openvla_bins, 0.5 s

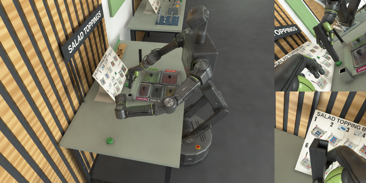R -50 -82 1561, -24 88 41, -95 -30 10, 18, tips 15 31 124, 24 63 125, 6 64 125, -10 42 56, -22 42 51. L -92 68 1457, 1 22 97, 8 97 -22, 43, tips 15 -18 124, 24 -75 125, 6 -75 126, -10 -40 66, -22 -39 60. Base. Camera 2019, -5 -73 -68

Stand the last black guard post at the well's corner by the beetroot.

133 156 105 129 116 117 8 128 128 128 128 128 128 128 128 128 128 128 128 128 128 128 128 128 128 128 128 128 113 128 128 128 128 128 128 128 128 128 128 128 128 128 128 128 128 128 128
